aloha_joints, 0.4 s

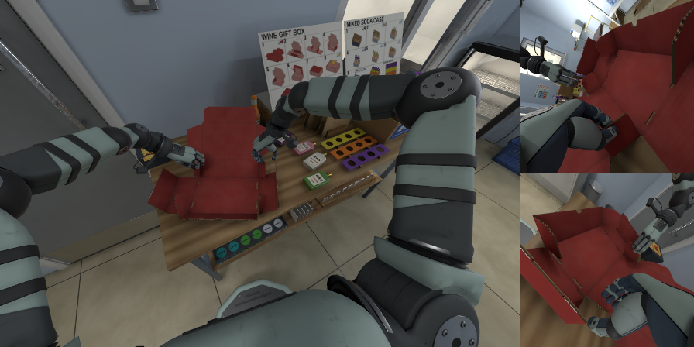R joints 130 30 42 92 35 -35 -92, 525 -163 912, -3 -24 -97, 28 93 -24, 34, tips 13 16 104, 18 62 105, 3 63 105, -10 63 102. L joints 115 21 38 70 4 -50 -117, 598 100 878, 27 -8 -96, 28 96 0, 2, tips 17 -42 101, 17 -51 104, 4 -63 105, -10 -63 102. Torso joints 641. Base. Camera 127 -21 1368, 59 -17 -79, -28 -96 0
[2.005, 0.374, 0.662, 1.216, 0.078, -0.868, -2.034, 0.03, 0.017, -0.042, 0.101, 0.017, -0.051, 0.104, 0.004, -0.063, 0.105, -0.010, -0.063, 0.102, 2.274, 0.519, 0.730, 1.609, 0.611, -0.613, -1.611, 0.42, 0.013, 0.016, 0.104, 0.018, 0.062, 0.105, 0.003, 0.063, 0.105, -0.010, 0.063, 0.102, 0.641, 0.000, 0.000, 0.000]

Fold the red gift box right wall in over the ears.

[2.006, 0.373, 0.661, 1.218, 0.079, -0.866, -2.034, 0.00, 0.020, -0.070, 0.081, 0.017, -0.029, 0.093, 0.004, -0.062, 0.105, -0.010, -0.063, 0.102, 2.216, 0.526, 0.714, 1.623, 0.571, -0.551, -1.620, 0.42, 0.012, 0.016, 0.104, 0.017, 0.062, 0.105, 0.003, 0.063, 0.105, -0.010, 0.063, 0.102, 0.642, 0.000, 0.000, 0.000]
